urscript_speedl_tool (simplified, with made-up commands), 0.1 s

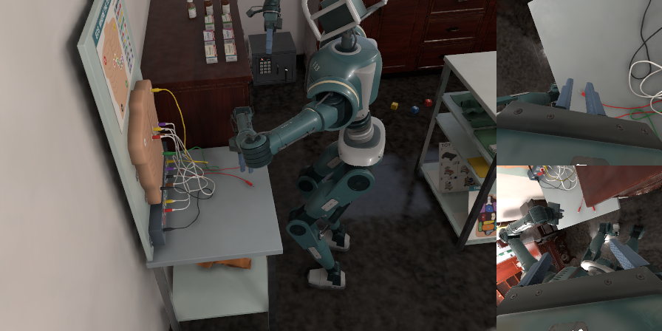R 43 851 1585, -10 80 -59, 3 59 80, 110. L -55 1156 1233, 3 93 -35, -89 18 42, 24. Base. Camera 2028, -3 68 73, 100 4 0

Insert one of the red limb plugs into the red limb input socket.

right: speedl(in_tool([0.000, 0.000, 0.000, 0.00, 0.00, 0.00]), a=5)
right: rq_move(0)
left: speedl(in_tool([-0.124, 0.030, 0.025, 0.63, 0.14, -1.46]), a=5)
left: rq_move(163)
set_base([0.000, 0.000, 0.00])
